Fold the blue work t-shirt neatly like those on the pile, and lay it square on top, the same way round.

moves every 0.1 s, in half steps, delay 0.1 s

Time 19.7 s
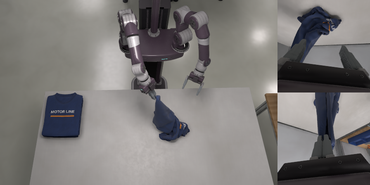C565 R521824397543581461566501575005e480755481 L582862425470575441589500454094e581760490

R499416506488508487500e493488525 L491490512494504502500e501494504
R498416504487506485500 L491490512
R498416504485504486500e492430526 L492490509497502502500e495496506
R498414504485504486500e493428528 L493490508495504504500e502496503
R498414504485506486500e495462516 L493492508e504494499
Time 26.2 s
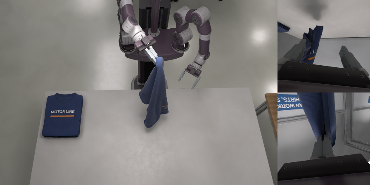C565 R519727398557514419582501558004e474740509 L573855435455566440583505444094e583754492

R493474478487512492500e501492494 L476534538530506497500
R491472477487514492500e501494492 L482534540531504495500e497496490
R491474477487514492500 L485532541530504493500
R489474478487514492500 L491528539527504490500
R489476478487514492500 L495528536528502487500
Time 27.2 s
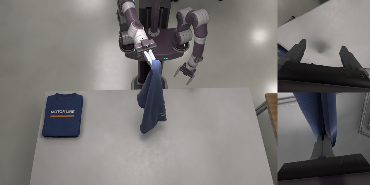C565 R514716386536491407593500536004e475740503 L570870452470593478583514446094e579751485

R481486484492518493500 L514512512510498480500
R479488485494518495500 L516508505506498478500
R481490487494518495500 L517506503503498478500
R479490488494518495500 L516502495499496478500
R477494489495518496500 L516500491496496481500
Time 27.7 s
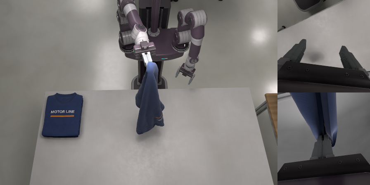C565 R509714381521484403598497522004e476740501 L574873453489598482586500449094e575750484

R478494491496518495500 L512496486493498483500
R480498493496518495500 L510494483490498483500
R478500494498520497500 L508492477488498484500
R476502495498520497500 L504490475487498485500
R479504495499516496500 L502488476487498489500
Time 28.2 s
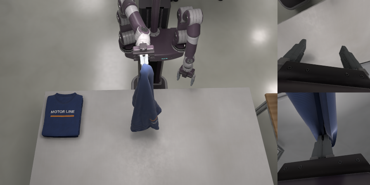C565 R503714379506482402600494507004e477739499 L577872448503597474586484451094e572752488

R483504497500512497500 L498488477487500492500
R486502498502512499500e504498495 L495488479488500494500e494498502
R487504499502512499500 L492490479488500497500e496494491
R484504499500514497500 L486484468482502499500e494494492
R480514497502518496500 L481482464479502498500e492500503
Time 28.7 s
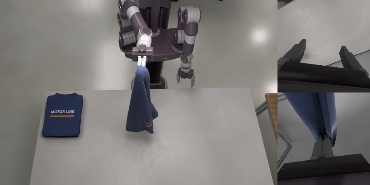C565 R499716377493483402599492494004e478739497 L576869441509592462585473454094e569752490

R477512499503520498500e506502491 L474476462476502501500e491498504
R477514502503520498500e507506490 L467474462475502503500e491500504
R476516505504520499500 L460472462475504506500e492502509
R479516505506520498500e504504495 L455470463474506509500e492500506
R479518505506520498500 L448468466475508513500e492496499
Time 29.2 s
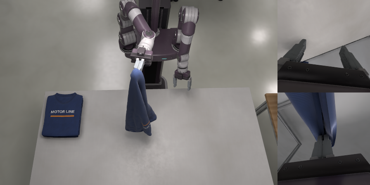C565 R494720377477487404597491478004e480739495 L568863431507583444584466459094e567752491

R479522505507520500500e504500492 L441468471475508516500e491494494
R482524509509520498500e509504488 L437466475476510518500e488494491
R481522511509520498500e507508492 L432466478478512521500e489492488
R482522513510520500500e505506494 L428464483481514524500e488492487
R482524513510520500500 L423462490480514527500
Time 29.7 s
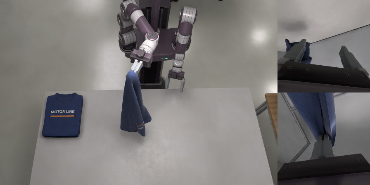C565 R489726378461494408592492461004e482740492 L552854424490569429586470459094e564750490

R485526516512520499500 L420462497481516529500
R484528519512520499500 L418462503485518531500
R485526521513520501500 L416460510489520533500
R487526519513520501500 L417462516492520533500
R490522517513516501500 L428468521494518529500
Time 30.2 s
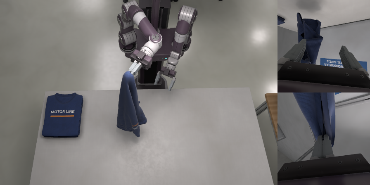C565 R484734383444505417583498444004e484741489 L529843424460552424585490448094e562749491

R492518516508512501500 L445474520497514522500
R494510512506508501500 L463482515499510516500
R497504510503506500500 L478488511500508510500
hold
L497498502498502501500
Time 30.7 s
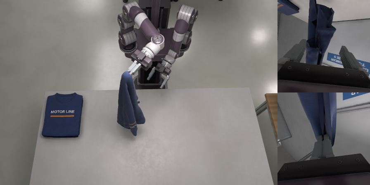C565 R483738385438509422579501438004e485741489 L520839427448545428581500441094e561749492

R501498502
L501498502
R500498503
hold
hold
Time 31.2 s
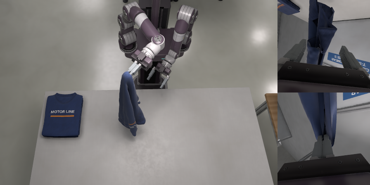C565 R483738385438509422579501438004e485741489 L520839427447544428581500441094e561749492

hold
hold
R501498504
hold
hold
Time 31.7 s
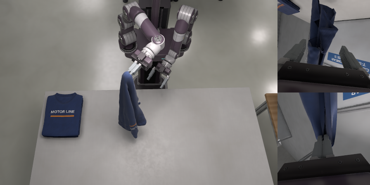C565 R483738385438509422579501438004e485741489 L520839427447544428581500441094e561749492

hold
hold
hold
hold
hold
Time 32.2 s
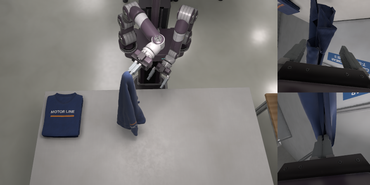C565 R483738385438509422579501438004e485741489 L520839427447544428581499441094e561749492

hold
hold
hold
hold
hold
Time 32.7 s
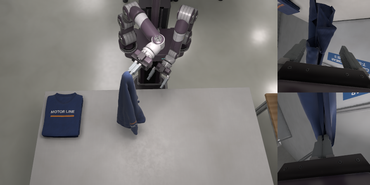C565 R483738385438509422579501438004e485741489 L520839427447544428581499441094e561749492

hold
hold
hold
hold
hold
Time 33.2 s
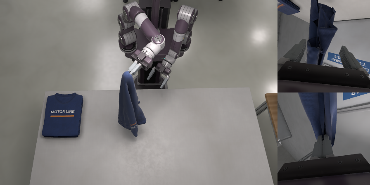C565 R483738385438509422579501438004e485741489 L520839427447544428581499441094e561749492

hold
hold
hold
hold
hold
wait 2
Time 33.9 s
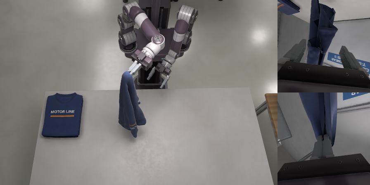C565 R483738385438509422579501438004e485741489 L520839427447544428581499441094e561749492

hold
hold
hold
hold
hold
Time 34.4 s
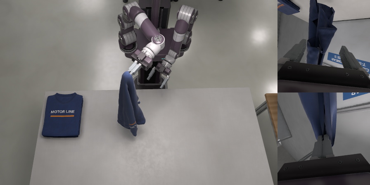C565 R483738385438509422579501438004e485741489 L520839427447544428581499441094e561749492

hold
hold
hold
hold
hold
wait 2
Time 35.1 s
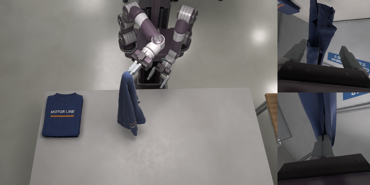C565 R483738385438509422579501438004e485741489 L520839427447544428581499441094e561749492

hold
hold
hold
hold
hold
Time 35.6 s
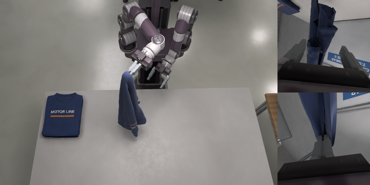C565 R483738385438509422579501438004e485741489 L520839427447544428581499441094e561749492

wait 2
Re502514499 L497498500498498501500e502506509
L492496496497496502496e498508504
L483492490495494504500e487504492
Re500496500 L474488485492494503495e472498476
Re500502500 L462486478491490504500e459500468
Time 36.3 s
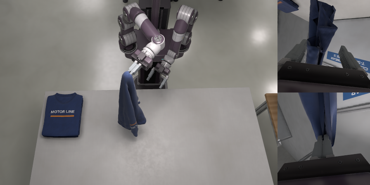C565 R483737385438509422579501438004e485742489 L517838425449541425583500444085e558750490

L454484472488488507495e457510475
L452482468486486508500e455516483
L454480472486486508495e458518486
L453480473486486508500e455514486
L454482474488486507497
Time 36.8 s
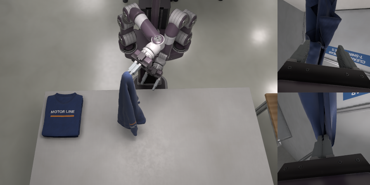C565 R483738385438509422579501438004e485743488 L506834417456530415589499454075e547753485

L461484477489488506500
L470486483492492506500
L480490490494494505500
L489492496495496504500
L494494499
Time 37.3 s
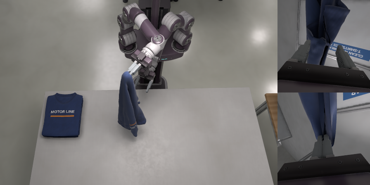C565 R483738385438509422579501438004e485743488 L497831412463521410592500462072e540757484

hold
hold
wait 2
L500496500500502500497
L499492496499502498495
L497488490497506500500
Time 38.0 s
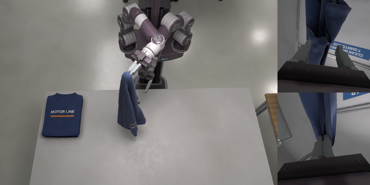C565 R483738385438509422579501438004e485743488 L496831411462521410592500461067e540757484

L494484485498508501496
L489478478498512501500
L485476473497514502495
L484480472496516501500
L483486470497516500500
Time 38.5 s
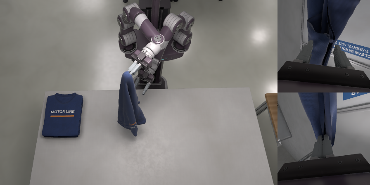C565 R483738385438509422579501438004e485743488 L493826404452518414587500452058e543756480

L483492470498512501500
L482496469
L479498468500504500500
L479500471
L481500477500502500500
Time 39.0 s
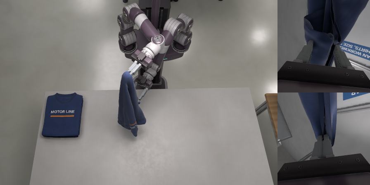C565 R483738385438509422579501438004e485743488 L488825396447518417584499446058e543758476

L484500482498502501500
L489500488500502500497
L495498494500502500508
L499498498
hold
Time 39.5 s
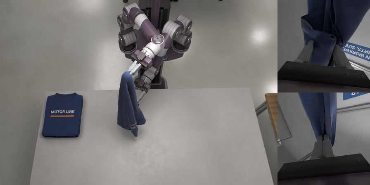C565 R483738385438509422579501438004e485743489 L485825392446517418583499445056e541760472

hold
hold
hold
hold
hold
hold
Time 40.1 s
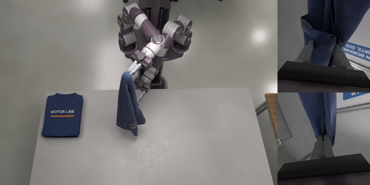C565 R483738385438509422579501438004e485743489 L485825392446517418583500445056e541760472

hold
hold
hold
hold
hold
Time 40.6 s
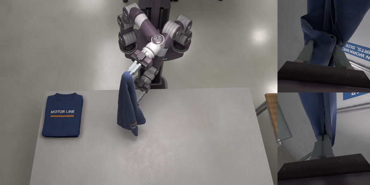C565 R483738385438509422579501438004e485743489 L485825392446517418583500445056e541760472

hold
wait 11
L499500498500500500495
L500504493500500500490
L501504492500500500490
L503504490500500500490
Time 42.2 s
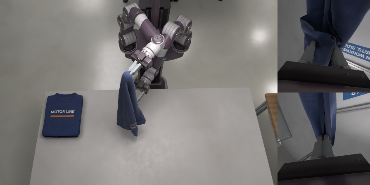C565 R483738385438509422579501438004e485743489 L484826390446518418583499445041e541761471

L503502490500500500490
L502502493500500500490
L502500496500500500490
L503498498
L504498499498500501497
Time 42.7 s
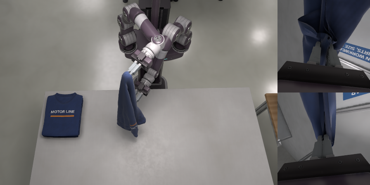C565 R483738385438509422579501438004e485743489 L485827388446518418583500445021e541762470

hold
hold
L500498503500500500491
hold
hold
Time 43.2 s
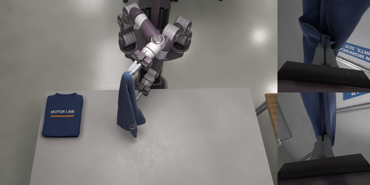C565 R483738385438509422579501438004e485743489 L485827388445517418583500445008e541762469

L502498503500500500495
hold
hold
hold
hold
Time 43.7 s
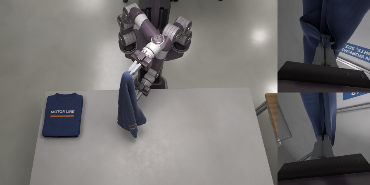C565 R483738385438509422579501438004e485743489 L485827388446517418583500445007e541762469

hold
hold
hold
hold
hold
hold
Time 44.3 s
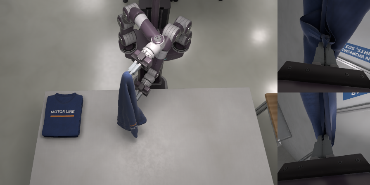C565 R483738385438509422579501438004e485743489 L485827388446517418583500445007e541762469

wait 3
R501494502 L502492506
R499492498498498501500 L506486511500498500500
R496488495494494502500 L510478517
R495482494491492502500 L515472524502498499500
R494476489488490501500 L521464532502498499500
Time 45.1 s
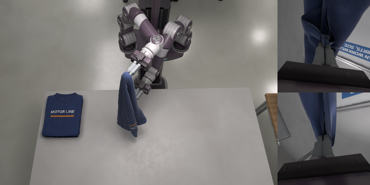C565 R482736383441506419581500441004e484743489 L487823391447518417584500446007e543759473

R494474485487488502500 L526458535502498499500
R494474485488486504500 L528456534502496499500
R492474486488486504500 L527456530502496499500
R493474488490484503500 L526454525502496499500
R496478488490484503500 L527454523503496500500
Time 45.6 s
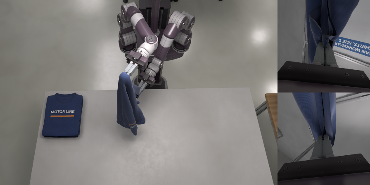C565 R480729378451496413587496451004e482743491 L494812398449520416585500448007e551750484

R498480491491484504500 L527456517503496500500
R500482493492484503500 L529458513502496499500
R498482494495484504500 L532460509503496498500
R499484496495484504500 L532462506503494498500
R500486497495484504500 L534464505503494498500
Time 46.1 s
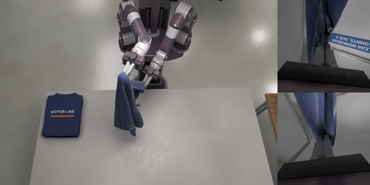C565 R480725376464490407593496464004e479742494 L502802401452522415587500451007e559744494

R500490497497484502500 L534466505502494499500e523482528
R500492500498484504500 L536466505503492500500
R500496500500484503500 L535468504504492499500
R501496502500484503500 L535470504503494498500
R503500500502486503500 L540472503503494498500
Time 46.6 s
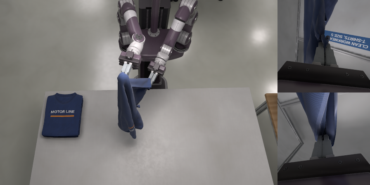C565 R480724375476488404597498476004e477741496 L510795402457525413590500456007e563741500

R502502503502486503500 L544476505503494498500
R504504505502484503500 L545480507503494498500
R502508506505484504500 L548482507502492499500
R502510509507486502500 L548482507502492499500
R502512509507486502500 L549482506504492499500
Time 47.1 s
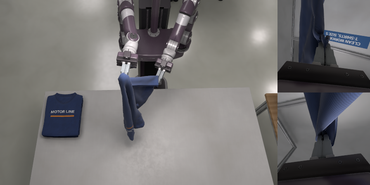C565 R480726375490490401599502490004e476741499 L521789403462528412592500460007e568740508

R502514509510486503500 L551484505504494499500
R500518510510488503500 L551482505503494498500
R498520511511488502500 L551480505503494498500
R499522513511488502500 L551476505504492499500
R498524514511488502500 L552474504504492499500
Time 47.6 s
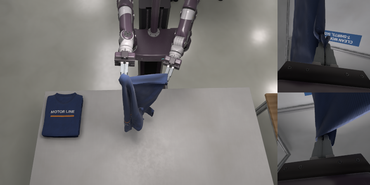C565 R480731378502499400600505502004e475740503 L534785404467531411594500465007e571739516

R499526516513488501500 L553472501504492499500
R497528517516490501500 L552468499504492499500
R496532518516490501500 L550466498504492499500
R494534519516490501500 L548462494504492499500
R495534524517492500500 L545456494503492498500
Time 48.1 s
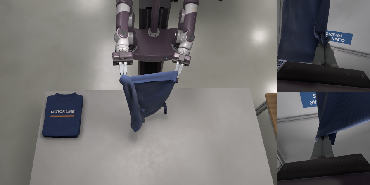C565 R480740382513513402599505513004e475737508 L548776404473535410596501472007e570738522

R495536526518492501500 L541452492503492498500
R490538527520494500500 L534454489504492499500
R490538527520494500500 L529452489504490499500
R489540528520494500500 L522450486504490499500
R488540531520494500500 L515452484504490499500
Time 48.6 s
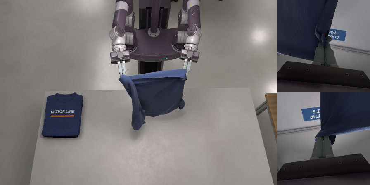C565 R478749388518528406598503520004e475737511 L556765401479538410597500477007e569738522

R489534528519496499500 L509460486502492499500
R491526524514498499500 L506468491500494500500
R495518516510500500500 L502478496500496500500
R497512510507500500500 L500486497
R499504506
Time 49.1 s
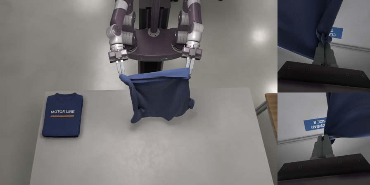C565 R476757394521540411597499522004e476737513 L558756398484540410598500482007e569737519

hold
L500498503
hold
hold
hold
